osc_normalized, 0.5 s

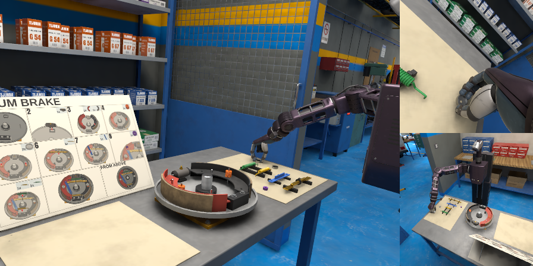R 597 -287 13, 0 0 -100, 100 2 0, 18, tips 12 23 104, 20 53 106, 5 54 105, -8 34 52, -18 33 48. Base. Camera -62 797 378, 66 -72 -22, -72 -69 8

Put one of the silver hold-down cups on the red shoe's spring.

[0.005, 0.003, 0.569, 0.000, 0.000, 0.000, 0.93, 0.000, 0.000, 0.000, 0.000, 0.000, 0.000, 0.000, 0.000, 0.000, 0.000, -0.001, -0.018, -0.002, 0.007, -0.018, 0.000, 0.000, 0.000]
